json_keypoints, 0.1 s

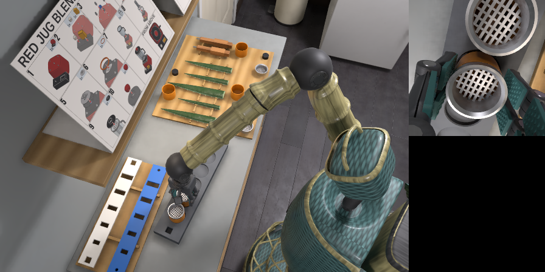R 526 223 929, -2 -1 -100, 98 20 -2, 56. Base. Camera 145 605 2223, 31 -41 -86, -80 -60 0
{"arm": {"points": [527.7, 224.8, 1049.0, 488.3, 215.3, 929.8, 562.8, 230.9, 928.2]}, "base": [0.0, 0.0, 0.000]}

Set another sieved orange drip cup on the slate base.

{"arm": {"points": [527.5, 225.0, 1042.9, 490.5, 216.1, 923.7, 560.3, 230.7, 922.3]}}
